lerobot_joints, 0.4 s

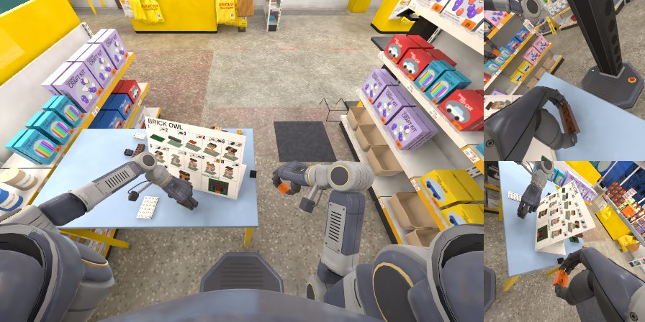R joints 5 0 1 127 29 -100 -39, 359 -138 973, 0 0 -100, 71 70 0, 27, tips 15 27 124, 24 69 125, 7 69 125, -10 43 56, -22 42 51. L joints 64 59 -110 74 102 -72 -108, 367 240 809, 0 -1 -100, 42 91 -1, 59, tips 14 -9 125, 24 -82 125, 6 -83 125, -10 -43 56, -22 -42 51. Torso joints 663. Base. Head 0 56. Camera 105 6 1512, 56 0 -83, 0 -100 0
{"right_j1.pos": 5.3, "right_j2.pos": -0.1, "right_j3.pos": 1.1, "right_j4.pos": 127.0, "right_j5.pos": 28.5, "right_j6.pos": -100.0, "right_j7.pos": -39.2, "right_grip.pos": 28, "right_thumb_x.pos": 15.0, "right_thumb_y.pos": 27.3, "right_thumb_z.pos": 124.3, "right_index_x.pos": 23.7, "right_index_y.pos": 68.6, "right_index_z.pos": 125.4, "right_middle_x.pos": 6.7, "right_middle_y.pos": 69.2, "right_middle_z.pos": 124.6, "right_ring_x.pos": -10.4, "right_ring_y.pos": 42.6, "right_ring_z.pos": 56.0, "right_little_x.pos": -22.0, "right_little_y.pos": 41.9, "right_little_z.pos": 51.1, "left_j1.pos": 64.3, "left_j2.pos": 58.8, "left_j3.pos": -109.7, "left_j4.pos": 74.2, "left_j5.pos": 101.7, "left_j6.pos": -72.3, "left_j7.pos": -108.2, "left_grip.pos": 61, "left_thumb_x.pos": 14.2, "left_thumb_y.pos": -9.2, "left_thumb_z.pos": 124.6, "left_index_x.pos": 23.6, "left_index_y.pos": -82.4, "left_index_z.pos": 125.2, "left_middle_x.pos": 5.9, "left_middle_y.pos": -83.0, "left_middle_z.pos": 125.4, "left_ring_x.pos": -10.4, "left_ring_y.pos": -43.0, "left_ring_z.pos": 55.6, "left_little_x.pos": -22.0, "left_little_y.pos": -41.8, "left_little_z.pos": 50.7, "t1.pos": 663.4, "forward.pos": 0.0, "left.pos": 0.0, "turn_left.pos": 0.0, "pan.pos": 0.1, "tilt.pos": 56.0}

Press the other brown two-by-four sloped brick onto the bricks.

{"right_j1.pos": 5.4, "right_j2.pos": 0.0, "right_j3.pos": 1.2, "right_j4.pos": 126.9, "right_j5.pos": 28.7, "right_j6.pos": -100.0, "right_j7.pos": -39.3, "right_grip.pos": 12, "right_thumb_x.pos": 16.9, "right_thumb_y.pos": 44.3, "right_thumb_z.pos": 119.3, "right_index_x.pos": 22.8, "right_index_y.pos": 59.7, "right_index_z.pos": 122.6, "right_middle_x.pos": 6.4, "right_middle_y.pos": 61.8, "right_middle_z.pos": 122.1, "right_ring_x.pos": -10.5, "right_ring_y.pos": 42.9, "right_ring_z.pos": 55.8, "right_little_x.pos": -21.4, "right_little_y.pos": 41.1, "right_little_z.pos": 50.8, "left_j1.pos": 64.2, "left_j2.pos": 58.8, "left_j3.pos": -109.7, "left_j4.pos": 74.3, "left_j5.pos": 101.7, "left_j6.pos": -72.3, "left_j7.pos": -108.1, "left_grip.pos": 46, "left_thumb_x.pos": 15.1, "left_thumb_y.pos": -28.0, "left_thumb_z.pos": 123.1, "left_index_x.pos": 22.9, "left_index_y.pos": -73.4, "left_index_z.pos": 124.8, "left_middle_x.pos": 6.3, "left_middle_y.pos": -74.8, "left_middle_z.pos": 123.8, "left_ring_x.pos": -10.7, "left_ring_y.pos": -43.2, "left_ring_z.pos": 55.2, "left_little_x.pos": -21.6, "left_little_y.pos": -41.7, "left_little_z.pos": 50.7, "t1.pos": 663.4, "forward.pos": -0.2, "left.pos": -62.5, "turn_left.pos": 8.2, "pan.pos": 0.1, "tilt.pos": 55.9}
